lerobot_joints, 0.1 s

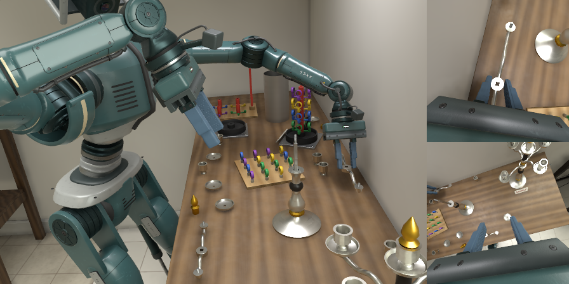R joints 134 65 -107 119 -78 81 37, 434 -254 1183, 41 12 -90, 27 -96 -1, 52. L joints 83 38 -107 56 -56 55 -66, 611 246 876, 15 -43 -89, -94 -34 0, 27. Torso joints 427. Base. Camera 684 -807 1439, -38 83 -41, 92 37 -10
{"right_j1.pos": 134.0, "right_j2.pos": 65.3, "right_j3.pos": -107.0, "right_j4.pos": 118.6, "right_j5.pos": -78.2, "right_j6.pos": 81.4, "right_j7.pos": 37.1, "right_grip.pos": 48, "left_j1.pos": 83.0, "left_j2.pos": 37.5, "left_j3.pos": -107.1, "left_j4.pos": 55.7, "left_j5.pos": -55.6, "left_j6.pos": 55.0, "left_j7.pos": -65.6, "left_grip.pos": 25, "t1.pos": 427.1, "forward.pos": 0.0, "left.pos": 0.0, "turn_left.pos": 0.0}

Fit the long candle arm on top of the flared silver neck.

{"right_j1.pos": 134.0, "right_j2.pos": 65.4, "right_j3.pos": -107.0, "right_j4.pos": 118.6, "right_j5.pos": -78.2, "right_j6.pos": 81.5, "right_j7.pos": 37.1, "right_grip.pos": 48, "left_j1.pos": 89.8, "left_j2.pos": 38.8, "left_j3.pos": -111.0, "left_j4.pos": 64.9, "left_j5.pos": -56.4, "left_j6.pos": 53.8, "left_j7.pos": -57.9, "left_grip.pos": 1, "t1.pos": 426.7, "forward.pos": 0.0, "left.pos": 0.0, "turn_left.pos": 0.0}
